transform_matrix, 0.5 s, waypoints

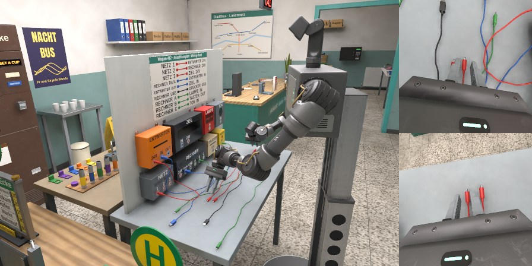R 273 -606 897, -14 -59 -79, -97 22 0, 24. L 509 84 897, 27 54 -80, 90 -44 0, 24. Base. Camera 325 1295 1622, 18 -93 -32, -98 -18 -3
right matrix: -0.178 -0.975 -0.135 0.273 -0.774 0.223 -0.592 -0.606 0.608 0.000 -0.794 0.897; gripper: 0.024
left matrix: 0.353 0.896 0.269 0.509 0.713 -0.444 0.543 0.084 0.606 0.000 -0.796 0.897; gripper: 0.024
base: 0.000 0.000 0.000

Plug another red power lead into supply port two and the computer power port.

right matrix: -0.263 -0.944 -0.196 0.273 -0.753 0.329 -0.570 -0.607 0.603 -0.002 -0.798 0.855
left matrix: 0.271 0.942 0.198 0.513 0.746 -0.336 0.575 0.081 0.608 -0.008 -0.794 0.855
